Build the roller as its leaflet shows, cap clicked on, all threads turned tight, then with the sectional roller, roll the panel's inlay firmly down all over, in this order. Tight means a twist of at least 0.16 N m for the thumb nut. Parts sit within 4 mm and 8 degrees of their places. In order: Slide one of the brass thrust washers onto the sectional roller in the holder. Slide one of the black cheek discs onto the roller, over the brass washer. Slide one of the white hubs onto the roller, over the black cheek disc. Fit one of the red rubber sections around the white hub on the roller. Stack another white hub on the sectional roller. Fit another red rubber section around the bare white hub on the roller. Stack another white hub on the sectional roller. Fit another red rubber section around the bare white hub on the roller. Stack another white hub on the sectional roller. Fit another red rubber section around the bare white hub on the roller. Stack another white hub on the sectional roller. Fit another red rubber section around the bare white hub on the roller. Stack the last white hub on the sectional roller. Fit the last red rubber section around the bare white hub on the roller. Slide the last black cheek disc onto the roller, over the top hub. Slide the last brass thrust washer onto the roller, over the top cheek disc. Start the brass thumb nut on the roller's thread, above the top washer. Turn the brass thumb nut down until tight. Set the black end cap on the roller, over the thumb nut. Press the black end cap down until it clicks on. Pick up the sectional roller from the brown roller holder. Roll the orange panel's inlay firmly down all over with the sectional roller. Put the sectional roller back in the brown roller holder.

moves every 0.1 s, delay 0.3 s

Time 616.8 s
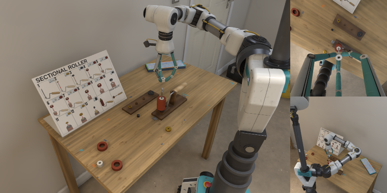C537 R525638474500600500566500575018t500485698i513508699m486507698e571584546

R500511499
R501509498
R500508498
R501510499
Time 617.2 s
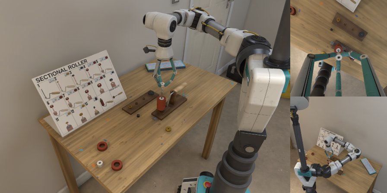C537 R524646474500600500566500575018t500485698i513508699m486507698e571588547

R501512499
R501515498
R501519498
R500523498
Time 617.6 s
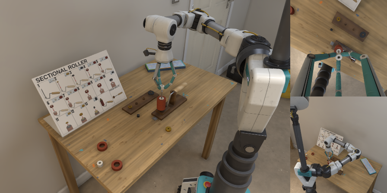C537 R524649474500600500566500575018t500485698i513508699m486507698e571589547

R501525498
R501525498
R500517498
R500510498t500514496i477487490m523488490
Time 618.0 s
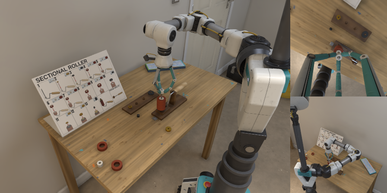C537 R524656474500600500566500575018t500485698i513508699m486507698e572592547

Rt500505498i492495497m508496497
Rt500499500i501500500m499500500
Rt500499500i501501500m499500500
Rt500498500i501501500m499500500
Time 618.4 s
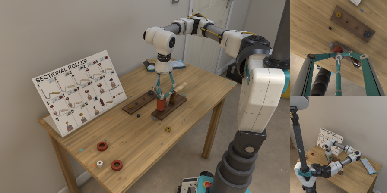C537 R524662474500600500566500575018t500485698i513508699m486508698e572596547

Rt500497500i501501500m499500500
Rt500495500i505502500m496502500
Rt500495501i506502500m495503500
R501499499t500496501i504502500m496502501
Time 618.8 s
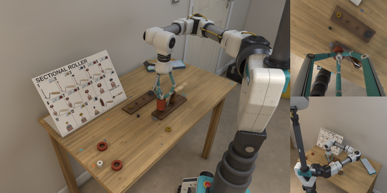C537 R524663473500600500566500575023t500483698i516510699m484509699e572596547

Rt500497501m498501501
hold
hold
R501489499t500499500
R500477498t500497500i503501500m498502500e501488500
